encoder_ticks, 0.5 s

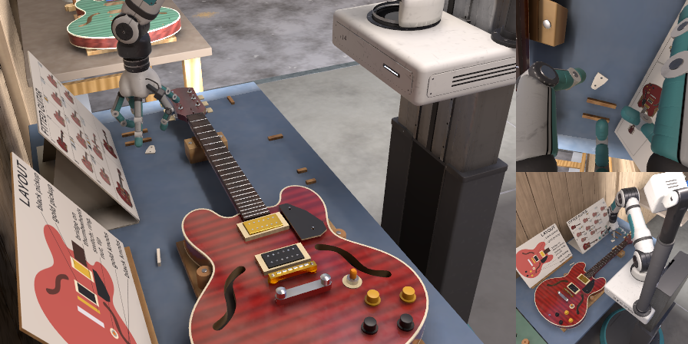R joints 34 58 85 0 36 4, 556 -331 89, 0 0 -100, 79 -61 0, 59, tips 0 -46 146, 112 -36 130, 20 28 136, -19 26 134, -112 -36 130. Torso joints 884. Base. Camera 742 967 802, -29 -78 -56, -93 37 -3
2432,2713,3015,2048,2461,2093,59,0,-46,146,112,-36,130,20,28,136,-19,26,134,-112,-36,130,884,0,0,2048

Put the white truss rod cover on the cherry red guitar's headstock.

2431,2752,2991,2047,2447,1767,37,0,-27,134,113,-37,129,16,22,132,-16,21,132,-112,-36,129,884,0,0,2048
